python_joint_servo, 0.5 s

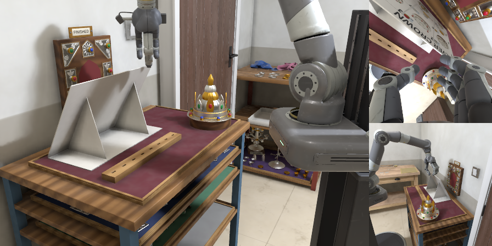R joints 49 18 31 89 -49 81 46, 559 -296 323, 4 -27 -96, 15 -95 28, 45, tips 0 -39 176, 30 30 178, 0 30 178, -30 30 178. Torso joints 764. Base. Camera 409 871 486, 2 -94 -34, -100 -2 0
arm.servo_j([0.847, 0.323, 0.535, 1.562, -0.848, 1.420, 0.809])
arm.gripper.move(0.045)
arm.move_thumb(0.000, -0.039, 0.176)
arm.move_index(0.030, 0.030, 0.178)
arm.move_middle(0.000, 0.030, 0.178)
arm.move_ring(-0.030, 0.030, 0.178)
torso.move(0.764)
base.move(0.000, 0.000, 0.000)

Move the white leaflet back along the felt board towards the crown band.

arm.servo_j([0.891, 0.338, 0.680, 1.541, -0.761, 1.330, 0.317])
arm.gripper.move(0.037)
arm.move_thumb(0.000, -0.033, 0.176)
arm.move_index(0.030, 0.031, 0.178)
arm.move_ring(-0.030, 0.031, 0.178)
torso.move(0.763)
